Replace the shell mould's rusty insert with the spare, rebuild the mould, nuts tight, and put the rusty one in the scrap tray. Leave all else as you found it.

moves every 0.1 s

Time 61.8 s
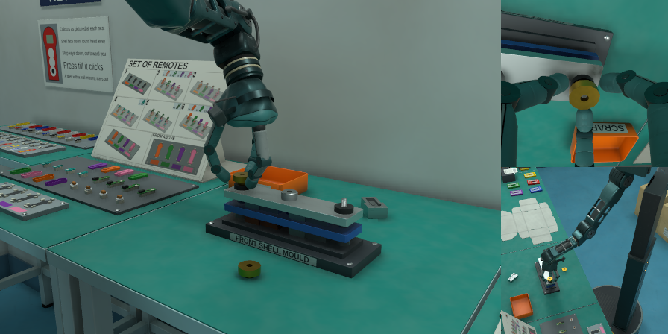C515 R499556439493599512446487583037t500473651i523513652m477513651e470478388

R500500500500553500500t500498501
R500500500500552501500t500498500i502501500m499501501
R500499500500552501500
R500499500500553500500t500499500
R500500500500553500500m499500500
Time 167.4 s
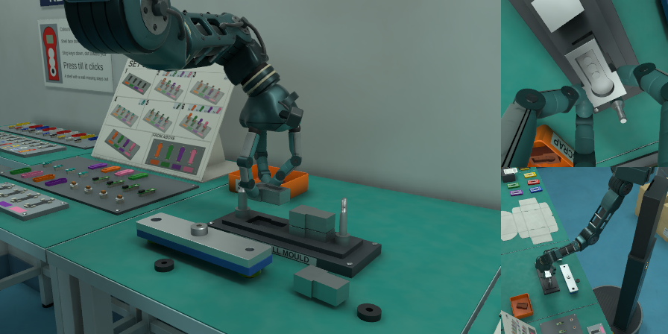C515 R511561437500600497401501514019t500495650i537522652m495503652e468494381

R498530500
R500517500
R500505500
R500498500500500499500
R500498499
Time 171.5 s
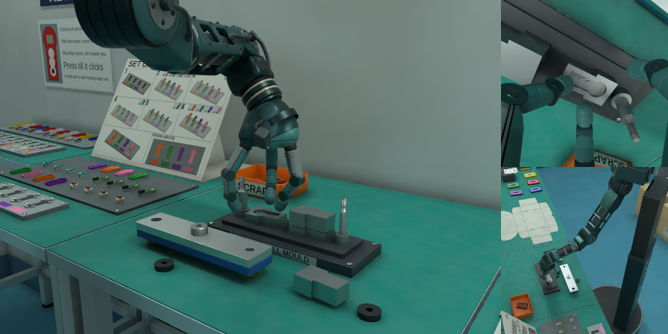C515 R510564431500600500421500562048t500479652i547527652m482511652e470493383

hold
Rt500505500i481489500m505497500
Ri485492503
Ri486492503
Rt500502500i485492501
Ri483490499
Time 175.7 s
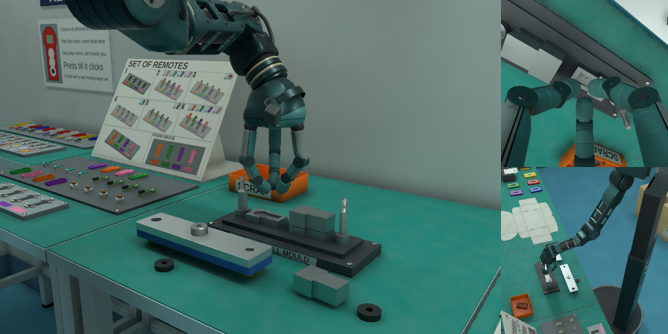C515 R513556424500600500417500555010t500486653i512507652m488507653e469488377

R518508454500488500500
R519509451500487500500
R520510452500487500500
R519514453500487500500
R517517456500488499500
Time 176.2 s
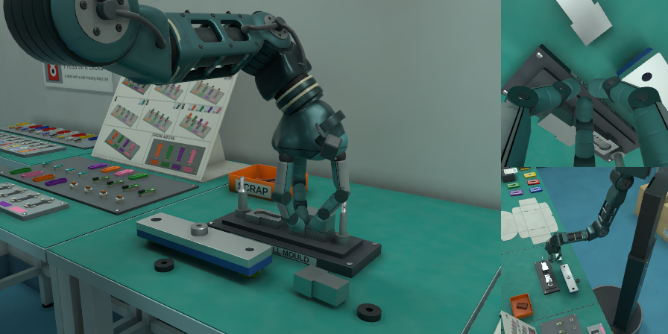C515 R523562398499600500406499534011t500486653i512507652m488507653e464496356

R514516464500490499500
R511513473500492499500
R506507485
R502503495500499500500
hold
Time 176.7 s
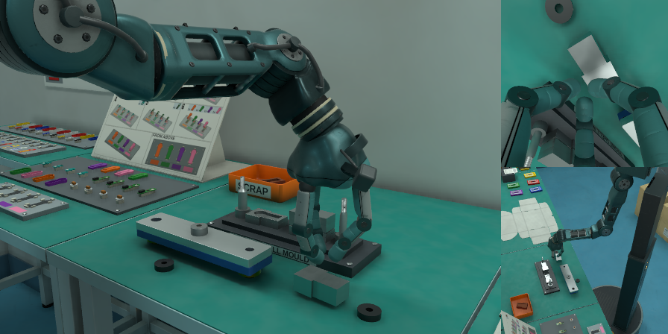C515 R526567388500600500403499525011t500486653i512507652m488507653e461498349

R500500501
hold
hold
Rt500492500i513507500m493504500
Ri515509501
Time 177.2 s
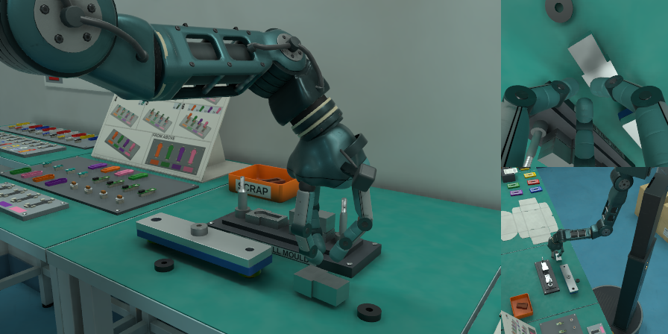C515 R526567388500600500403500525019t500482653i517510652m486508653e461498349

Ri516509501
Ri518510501
Ri518511500
Ri519511499
hold
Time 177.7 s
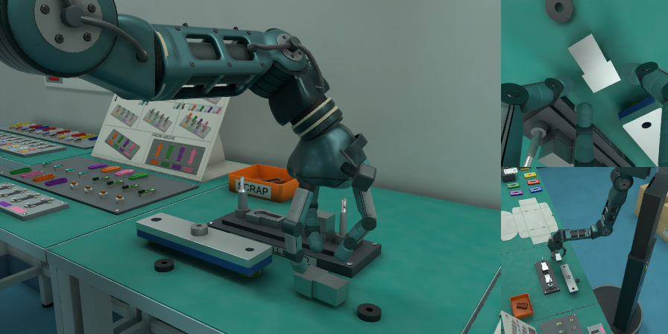C515 R526567388500600500403500525045t500478653i543525653m481511653e461498349

hold
hold
hold
R500508500500499500500
R499517500500498500500
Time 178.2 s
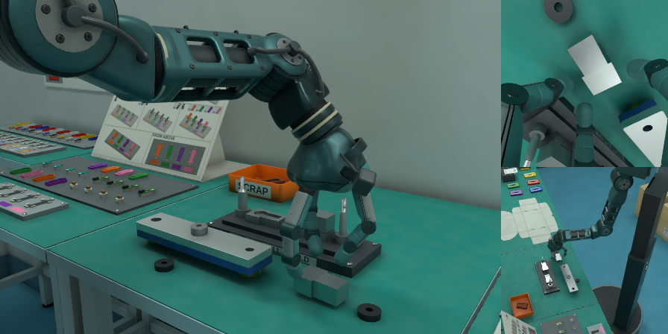C515 R526569388499600500403500524049t500478653i548527652m481511653e461498349

R500518500
R500513500
R500507500
hold
hold
hold
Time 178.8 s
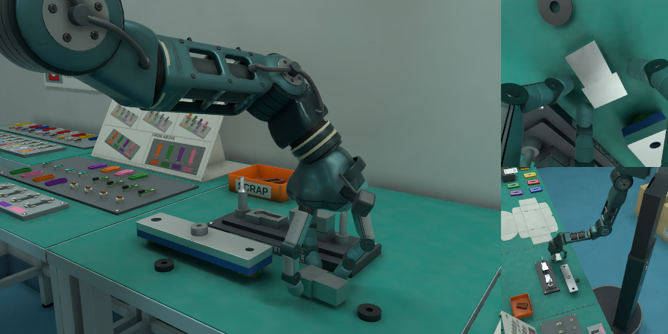C515 R526574388500600500403500523049t500478653i548528652m481511653e462497350

Rt500505500i496497500m505497500
hold
Rt500505500m505497500
Rt500505500i496497500m505497500
Rt500505500i496497500m505497500
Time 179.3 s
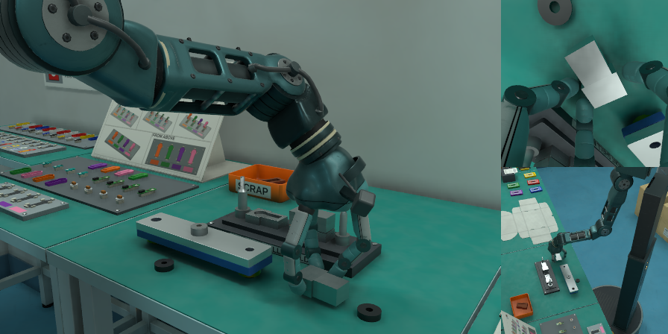C515 R526574388500600500403500523036t500485653i543525652m488507653e462497350

Rt500505500i496498500m505497500
Rt500505500i496498500m505497500
Rt500505500i496497500m505497500
Rt500506500i496497500m505497499
Rt500508496i489494498m511493493
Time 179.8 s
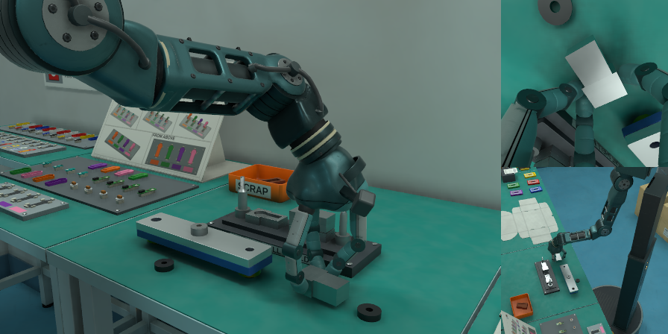C515 R526574388500600500403500523025t500492654i539523653m493504654e462497350

Rt500522485i468481488m529483475
Rt500533471i451472471m540477454
Rt500529477i457475477m536479462
Rt500525481i461478481m532481468
Rt500524482
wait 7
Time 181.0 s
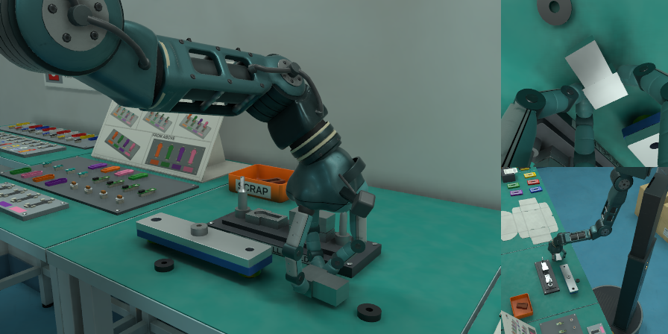C515 R526574388500600500403500523020t500494651i538522652m495503651e462497350

R499487502
R498475506
R493472520500498500500t500526480i459476479m534480466
R488474534t500529477i455474475m537479460
R486477542499498501500t500532472i451472469m540477453
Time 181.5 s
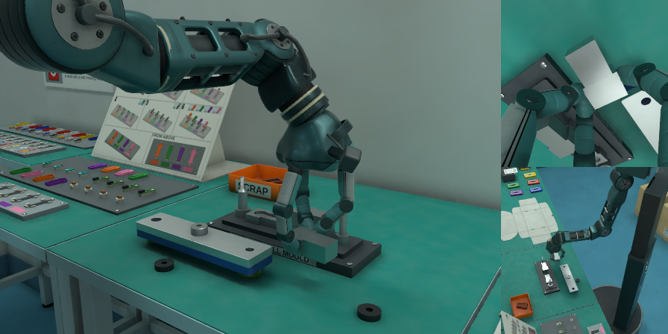C515 R523562398500600500402500521020t500494650i537522652m495503651e462497352

R485481545499497501500t500533471i450471467m541477450
R484486546499497501500
R484488546499497501500
R484490545499497501500
R484493545499497501500
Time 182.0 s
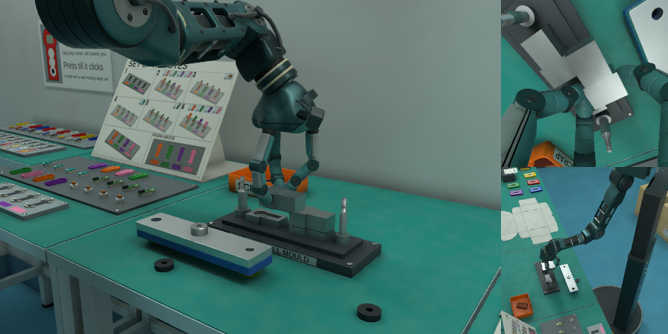C515 R515556423499600498401499516020t500495650i537522652m495503651e466492367

R484500544
R486507540500498501500
R492516525
R497520510
R499514500
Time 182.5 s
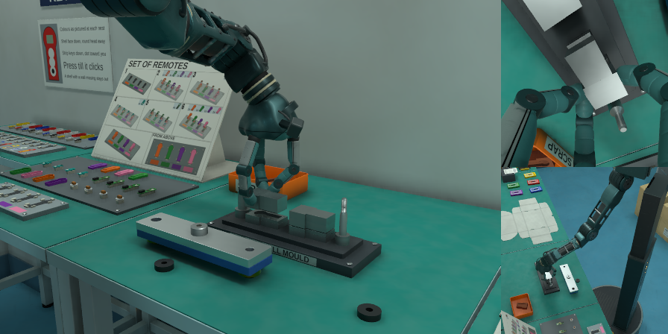C515 R510564437498600498401498513020t500495650i537522652m495503651e469484383

hold
hold
hold
hold
R500499500499500500500
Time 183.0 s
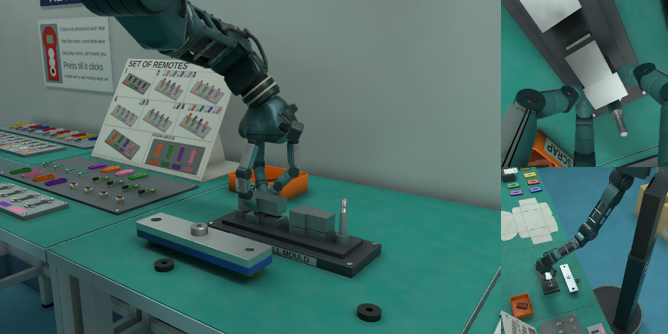C515 R510564437498600498401498514020t500495650i537522652m495503651e469484383

R501500500
R501501501498502499500
R501502501497503499500
R501502501
R500502500
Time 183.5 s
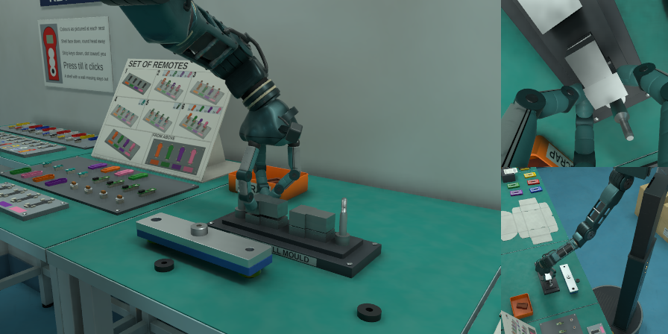C515 R510565437498600495401499516020t500495650i537522652m495503651e470481387

hold
hold
hold
hold
R500499499501500500500
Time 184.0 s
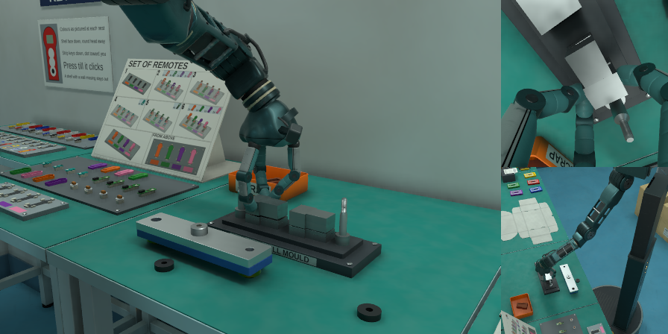C515 R510566437498600495401499516020t500495650i537522652m495503651e470481387

R500498499502500501500
R500499499
R500500500
hold
hold
R500501500t500517487i466480485m529483471
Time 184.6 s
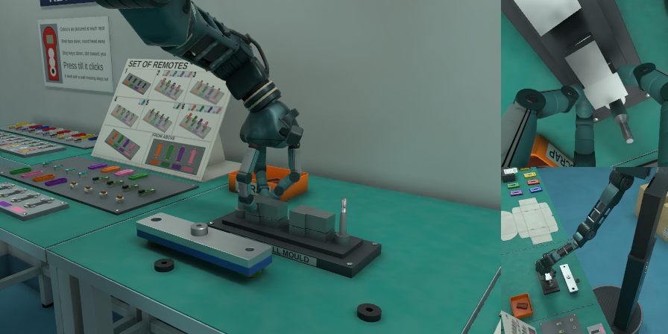C515 R510566437497600497401498516020t500495650i537522652m495503651e470482386

Rt500483503i511506500m496502498
Ri519511499m487507501
Rt500486503i522513498m486508502
Ri512507499m484509503
Ri496498501m492505502
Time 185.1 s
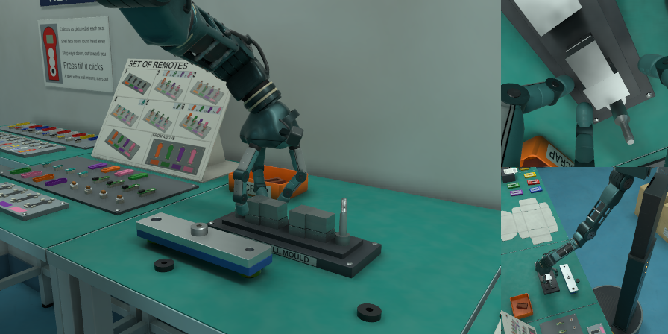C515 R510566437497600497401498516056t500479653i557533651m480511652e470482386

Ri489494502m498501501
Ri490494501m502499500
hold
hold
hold
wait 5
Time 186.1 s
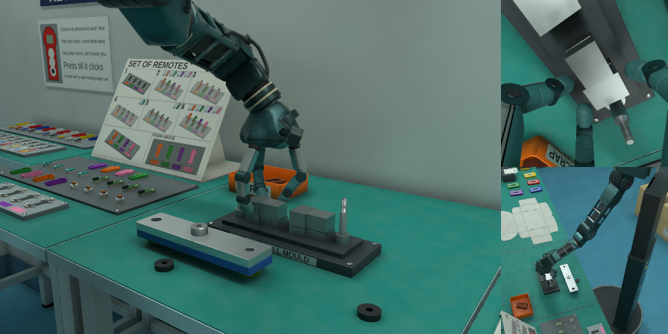C515 R510566437497600497401498516048t500479653i546526652m481511653e470482386

R500486500
R498472498500498500500
R492467492500493500500
R484467485501487500500
R475479476501480499500
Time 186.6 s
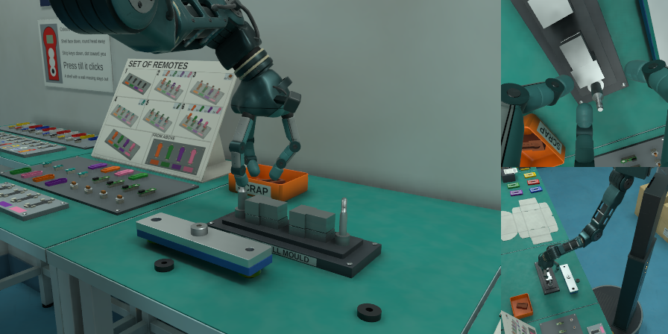C515 R506552433499600498400499503048t500479653i546526652m481511653e465489376

R467496468501473499500
R464509465501470500500
R463515465501469500500
R464517466501470500500
R465518466501471501500
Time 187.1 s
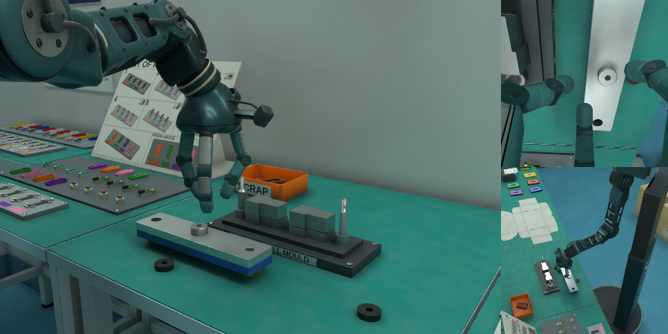C515 R487557416501600499413500450048t500479653i546526652m481511653e453499347

R473519473501477501500
R482520482501485501500
R491515492500492501500
R497507498500497500500
hold
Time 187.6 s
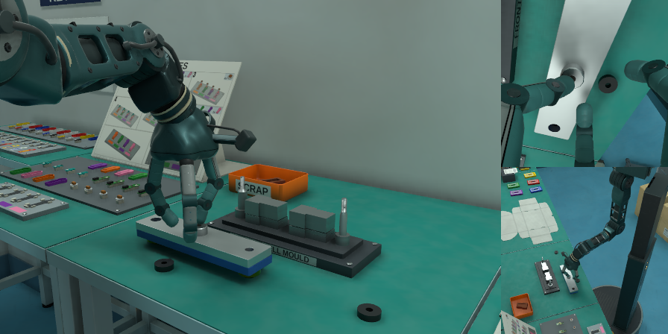C515 R480564409500600500425501433047t500479652i546526652m481511653e449499334

Rt500498500
Rt500493500i496498500m496503500
Rt500474500i488493500m484509500
Rt500468502m474515504
Rt500464501m474515503
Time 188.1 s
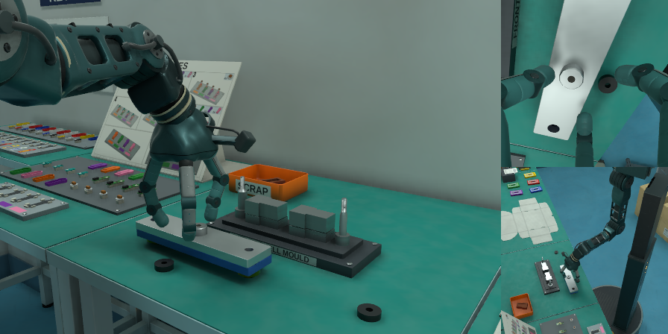C515 R480564409500600500425500434071t500452653i536521653m463522655e449499334

Rt500473498m473515500
Rt500490498m477513496
Rt500501499
Rt500506501m491505498
hold
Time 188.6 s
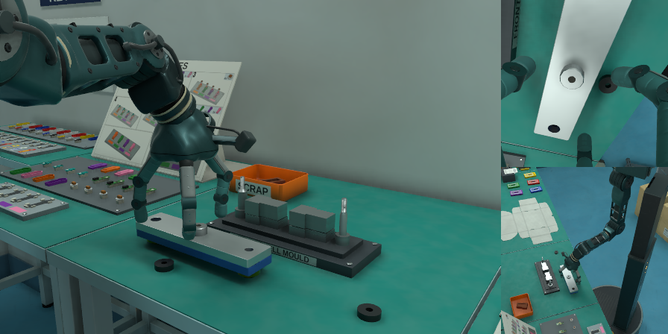C515 R480564409500600500425500434099t500439652i534520652m437537653e449499334

hold
hold
R500510500
R499521500
R499524500
R500520501
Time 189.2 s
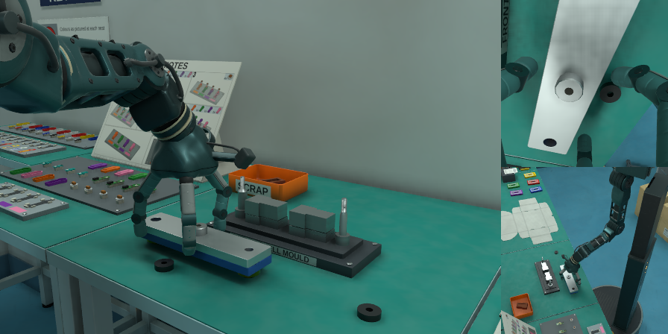C515 R479571409500600500425500434099t500440653i534520652m435537653e449499335

R500512501
hold
hold
hold
Rt500521500i485491500m516491501
Rm525486502
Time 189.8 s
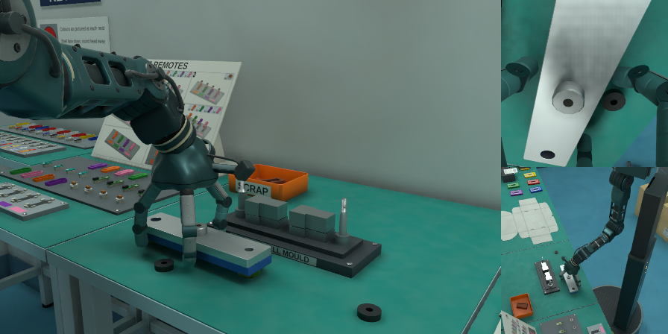C515 R479574409500600500425500434092t500445653i531518653m438536653e449499336

Rm523486501
Rt500518497i491495499m521488498
Rt500526494i486492496m525486496
R500500500500501501500t500534490m526485495
Rt500541486m525486493
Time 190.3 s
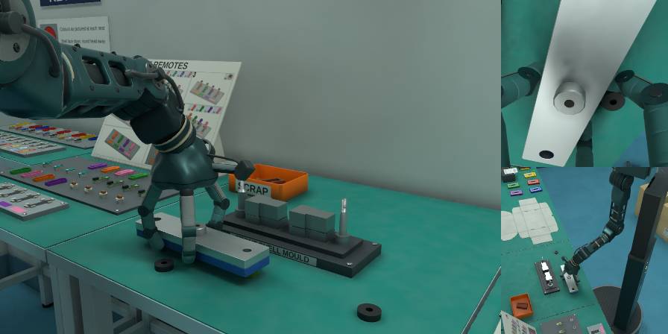C515 R479574409500600500425500434064t500452654i523513654m461523654e449499336

Rt500542486m525486493
Rm525486493
hold
hold
hold
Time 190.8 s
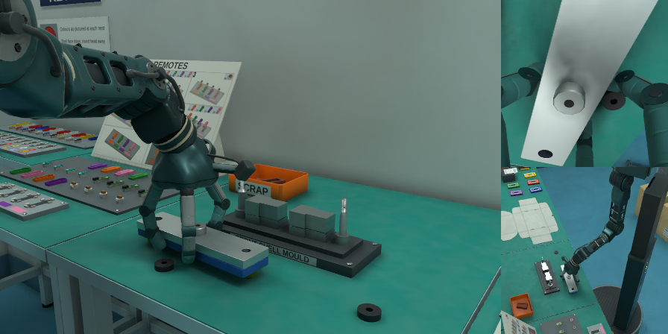C515 R479574409499600500425500434062t500452654i523514654m463522654e449499336

R501495500
R502488500
R506478503
R512471505
R524466510500499499500
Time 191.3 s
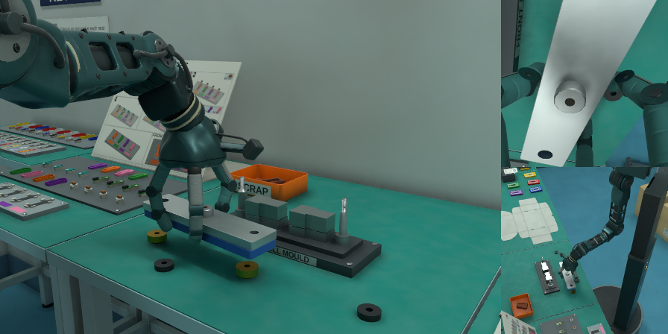C515 R483565410499600500425499434062t500452654i524514655m463521654e449499336

R534468514500498499500
R539470517
R541473516500499500500
R542478517501498499500
R541485516
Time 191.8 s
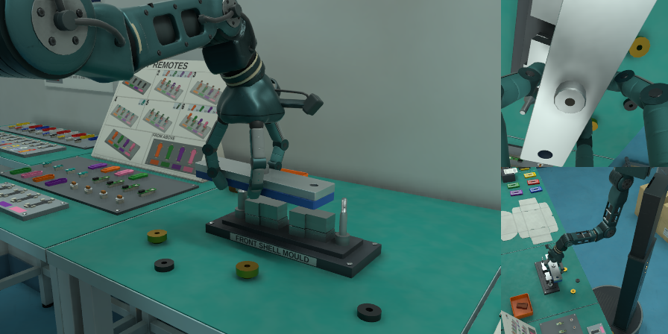C515 R505553419499600500427500432062t500452654i524514655m463521654e456498349

R535492513500499499500
R527496510500499499500
R514498506
R504498502
R499498499
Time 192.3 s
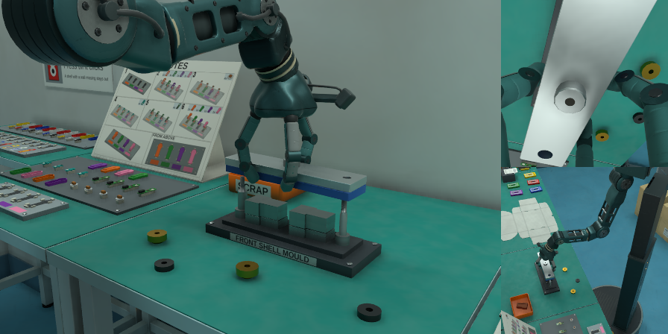C515 R514552423499600500428499431062t500452654i524514655m463521654e463496357

R499497499501500499500
hold
hold
hold
R498500500500500499500
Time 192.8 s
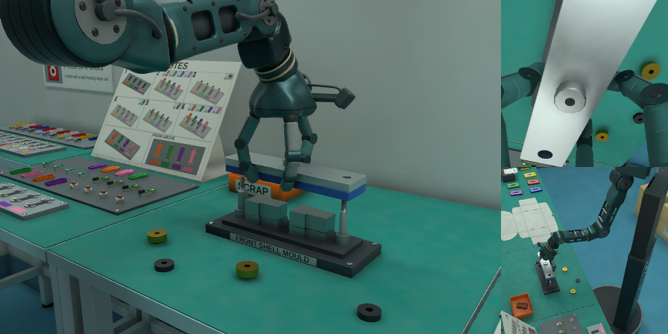C515 R514552422500600500428500431062t500452654i524514655m463521654e463496356

R497502500499499498500
R498505500
R499506500
R499506500
R500506500
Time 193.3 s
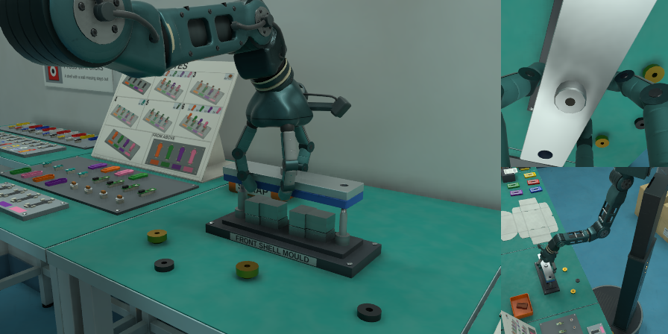C515 R514556423501600499428500430062t500452654i524514655m463521654e463496357

R500507499
R500506499
R499503499
hold
hold
